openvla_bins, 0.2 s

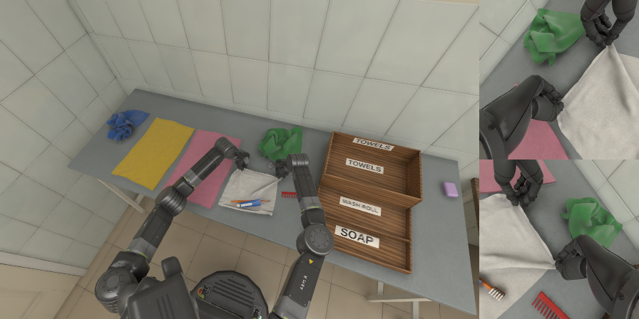R 188 85 1094, -3 74 67, -16 -67 73, 0, tips 14 50 120, 17 58 126, 3 55 125, -12 49 122, -27 52 109. L 13 47 1134, -2 74 68, -63 52 -58, 0, tips 15 -47 120, 18 -58 125, 4 -54 124, -12 -51 122, -27 -53 109. Base. Camera 1010, -7 -53 -84

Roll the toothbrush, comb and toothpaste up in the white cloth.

128 128 130 132 134 133 0 128 128 128 128 128 128 128 128 128 128 128 128 128 128 128 130 126 131 132 125 124 0 128 128 128 128 128 128 128 128 128 128 128 128 128 128 128 128 128 128
